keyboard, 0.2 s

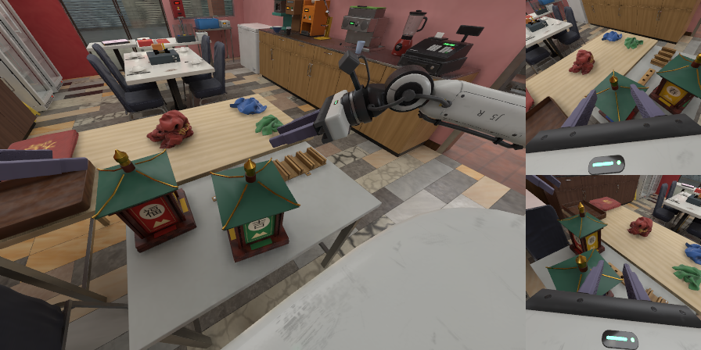R 42 260 400, -76 57 33, 40 0 92, 46. L -397 233 274, 21 58 79, 97 1 -26, 80. Base. Head -32 45. Camera 609, 0 71 71, 100 0 0

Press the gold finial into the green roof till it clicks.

L> a5 r14 s19
